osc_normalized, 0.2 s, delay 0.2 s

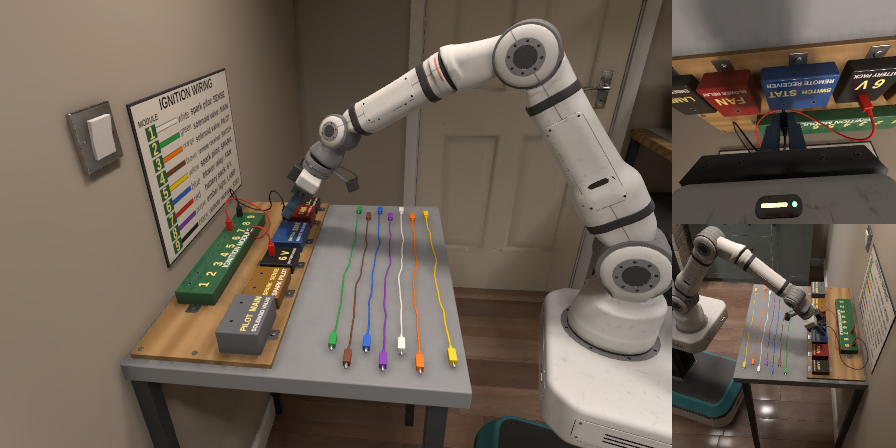R 741 6 928, 55 15 -82, -26 96 0, 11. Base. Camera 279 785 1350, 36 -81 -46, -92 -39 -4

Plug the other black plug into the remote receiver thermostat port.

[-0.005, 0.001, -0.035, 0.000, 0.000, 0.000, 0.99, 0.000, 0.000, 0.000]
